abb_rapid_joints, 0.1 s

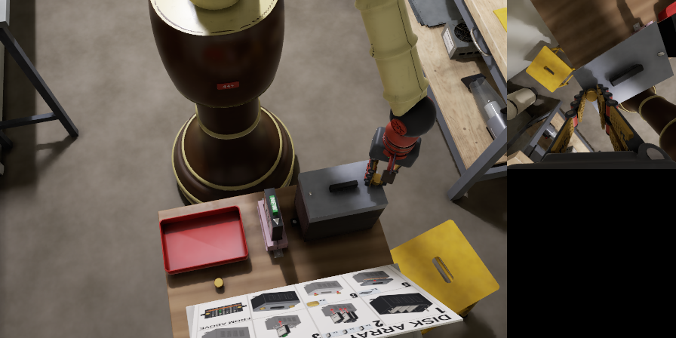R joints -31 29 34 80 -1 38 -122, 558 319 221, 0 -1 -100, -43 -90 1, 23. Torso joints 364. Base. Camera 978 -26 1260, -42 5 -90, 15 99 -2
MoveAbsJ [-31.4,29.2,33.6,79.8,-0.8,37.6,-122.2], vmax, fine, tool0;
g_MoveTo 23.1;
Set_torso [363.8];
Set_base [0.0,0.0,0.0];

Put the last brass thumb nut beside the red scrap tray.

MoveAbsJ [-31.3,29.1,33.5,79.9,-0.1,37.6,-155.4], vmax, fine, tool0;
g_MoveTo 17.4;
Set_base [0.0,-0.1,0.0];
